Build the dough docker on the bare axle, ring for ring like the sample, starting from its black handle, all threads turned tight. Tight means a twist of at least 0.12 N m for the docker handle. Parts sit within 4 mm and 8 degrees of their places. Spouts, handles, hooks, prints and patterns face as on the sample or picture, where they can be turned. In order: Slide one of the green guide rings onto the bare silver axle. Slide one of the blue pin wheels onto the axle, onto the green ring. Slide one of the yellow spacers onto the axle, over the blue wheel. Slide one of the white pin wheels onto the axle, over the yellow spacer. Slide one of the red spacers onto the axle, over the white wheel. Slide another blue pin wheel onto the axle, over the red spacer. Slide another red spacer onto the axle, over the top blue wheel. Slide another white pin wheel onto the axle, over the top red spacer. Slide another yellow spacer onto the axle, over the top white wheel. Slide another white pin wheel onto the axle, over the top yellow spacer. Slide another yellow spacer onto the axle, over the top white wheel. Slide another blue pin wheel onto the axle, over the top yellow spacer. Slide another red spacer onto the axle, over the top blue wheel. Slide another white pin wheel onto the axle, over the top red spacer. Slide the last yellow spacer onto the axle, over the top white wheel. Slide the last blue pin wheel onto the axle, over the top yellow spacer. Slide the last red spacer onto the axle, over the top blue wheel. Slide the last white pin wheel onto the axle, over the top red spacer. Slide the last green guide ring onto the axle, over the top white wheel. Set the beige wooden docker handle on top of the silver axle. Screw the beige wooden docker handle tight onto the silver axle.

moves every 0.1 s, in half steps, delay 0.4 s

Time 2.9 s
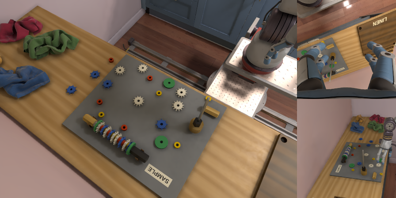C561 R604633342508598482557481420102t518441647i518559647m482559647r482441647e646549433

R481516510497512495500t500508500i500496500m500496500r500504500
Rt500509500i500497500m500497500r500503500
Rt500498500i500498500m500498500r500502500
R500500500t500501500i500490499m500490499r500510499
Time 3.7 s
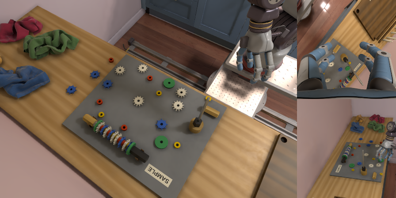C561 R587648351513592463517462409068t518456647i518541647m482541647r482459647e651547417

R492512500504508499500
R482528500507516496500
R469546499512524495500
R455562499507532489500
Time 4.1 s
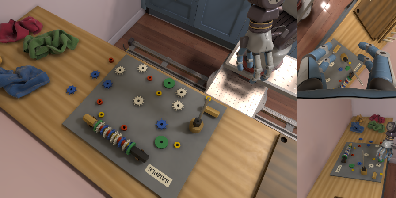C561 R587648351513592464517462409065t518457647i518539647m482539647r482461647e651547417

R446572501498538483500
R448570504487536478500
R457556508477528478500
R453548517473528477500
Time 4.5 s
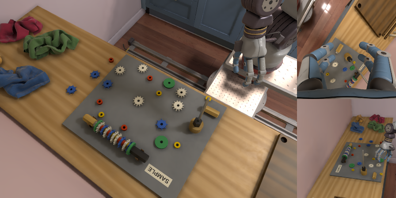C561 R582654351512594468505467406063t518460647i518540647m482540647r482460647e644545413

R442546527474530473500
R431548537477534468500
R424548543480534464500
R420548549482534463500
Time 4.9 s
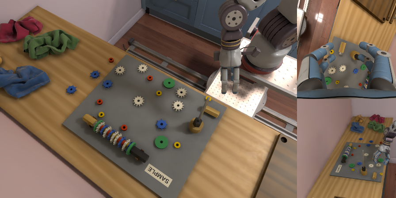C561 R571669352518587453473459413063t518460647i518540647m482540647r482460647e616544400

R420546551485532461500
R422544551489530460500
R422544551489528458500
R422544551491526459500
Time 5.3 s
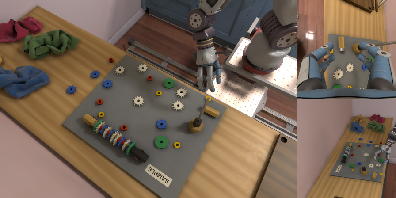C561 R558678358523574437446456429063t518460647i518540647m482540647r482460647e592550401

R422544551491524459500
R429540547492520463500
R439534541493516468500
R456526529495512476500
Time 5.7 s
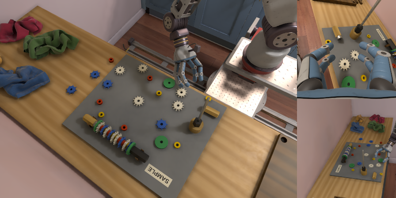C561 R541687369527559424420470448063t518460647i518540647m482540647r482460647e565565412

R471518518497508485500
R486508509498504491500
hold
hold
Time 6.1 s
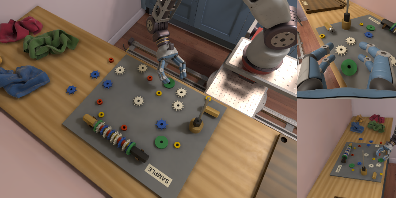C561 R525696379530546416407493463063t518460647i518540647m482540647r482460647e548582422

hold
hold
R500508498501500502500
R501516496503502503500
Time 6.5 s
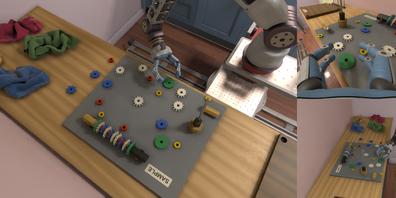C561 R521698381531542414406500466063t518460647i518540647m482540647r482460647e545587425

R503526495504502501500
R503532495504500501500
R503530497
R502520499
hold
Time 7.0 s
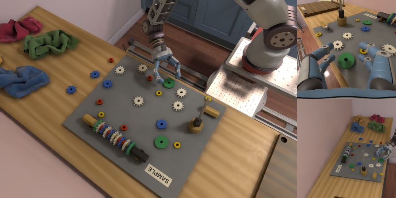C561 R522701381529544415406499467063t518460647i518540647m482540647r482460647e544588424

hold
R498502500498500500500t500502499i500498500m500498500r500502500
R498502500496500499500t500505499i500495500m500495500r500505500
R500502500496500499500t500509500i500491500m500491500r500509500
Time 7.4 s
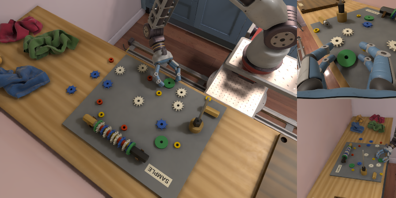C561 R522705380529545415406500467063t518460647i518540647m482540647r482460646e542591424

Rt500511500i500489500m500489500r500512500
Rt500504500i500494500m500490500r500512500
Rt500504500i500495500m500495500r500510500
Rm500497499r500503499
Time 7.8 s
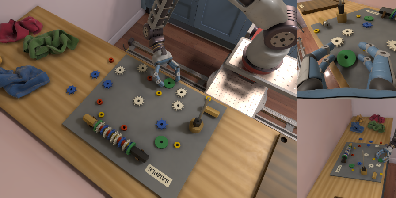C561 R522706380530543415406500467057t518464646i518537647m482538647r482460646e542592424

R498500500t500505499i500494498m500493498r500507498
R498498500r500508498
R500494500t500504499i500494499m500492499r500509499
R500488500m500492499
R500478500i500498500
